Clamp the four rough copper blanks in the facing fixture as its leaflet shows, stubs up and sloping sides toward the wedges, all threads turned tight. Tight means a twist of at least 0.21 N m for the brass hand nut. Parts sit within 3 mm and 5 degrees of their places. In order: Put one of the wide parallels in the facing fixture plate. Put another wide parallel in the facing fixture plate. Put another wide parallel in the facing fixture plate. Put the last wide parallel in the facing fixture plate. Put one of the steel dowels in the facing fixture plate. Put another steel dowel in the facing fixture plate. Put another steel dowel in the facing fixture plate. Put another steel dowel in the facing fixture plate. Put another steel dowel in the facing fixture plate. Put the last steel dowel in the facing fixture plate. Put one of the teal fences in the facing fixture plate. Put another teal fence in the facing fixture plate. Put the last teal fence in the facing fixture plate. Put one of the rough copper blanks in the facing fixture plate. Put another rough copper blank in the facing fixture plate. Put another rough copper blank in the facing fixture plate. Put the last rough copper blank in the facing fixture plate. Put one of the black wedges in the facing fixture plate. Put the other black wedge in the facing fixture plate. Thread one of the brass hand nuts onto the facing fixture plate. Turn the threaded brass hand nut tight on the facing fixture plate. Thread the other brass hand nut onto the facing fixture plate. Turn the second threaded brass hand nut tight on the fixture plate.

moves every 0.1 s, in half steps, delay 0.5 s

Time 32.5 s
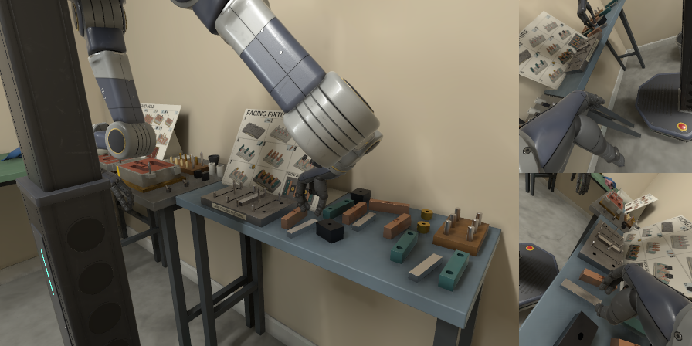C517 R531584439497600504435495576025t515527624i524567625m506566625r490541566l478539559e522515352 L381592474500600500400500499096t515512623i521394624m504394625r487393622l472396602e419535444

R498506500
hold
hold
Rt500504500i500495500m500496500
hold
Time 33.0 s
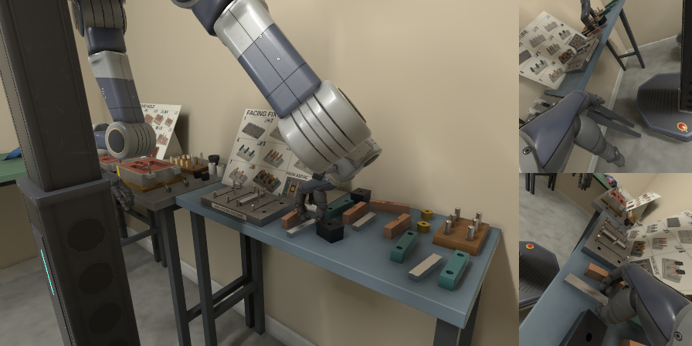C517 R531591439497600504435495576025t515527624i524567625m506566625r490541566l478539559e521518354 L381592474500600500400500499096t515512623i521394624m504394625r487393622l472396602e419535444

Rt500504500i500494500m500496500
Rt500504500i500494500m500496500
Rt500499500i500494500m500496500
Ri499499499m500495500
Rt500506498i499496498m500499499
Rt501518495i498493497m500497498r500500497l501501498
